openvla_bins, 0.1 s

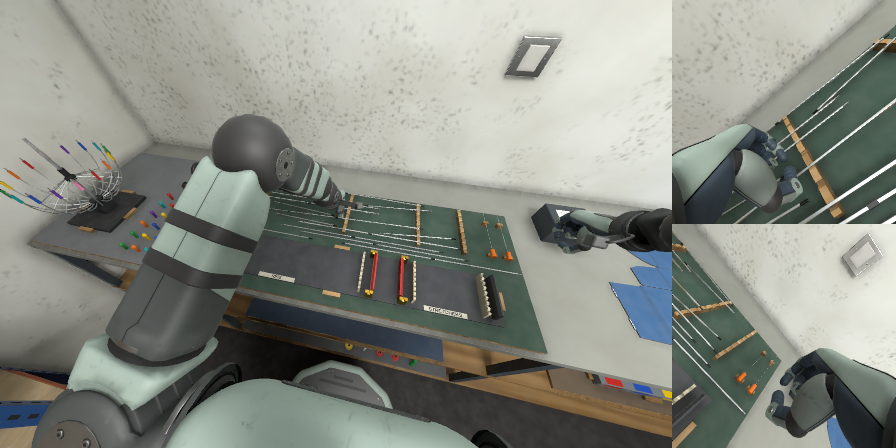R 481 40 485, -1 61 79, 21 -77 60, 3, tips 15 28 90, 15 51 92, 5 37 62, -9 34 56. L 21 -39 748, 16 64 75, -10 77 -64, 3, tips 15 -28 90, 15 -50 92, 5 -37 62, -8 -34 56. Base. Head 12 52. Camera 627, 0 -62 -79

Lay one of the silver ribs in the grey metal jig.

128 128 128 128 128 128 9 128 128 128 128 128 128 128 128 128 128 128 128 128 129 130 128 128 128 8 128 128 128 128 128 128 128 128 128 128 128 128 128 128 128 128 128
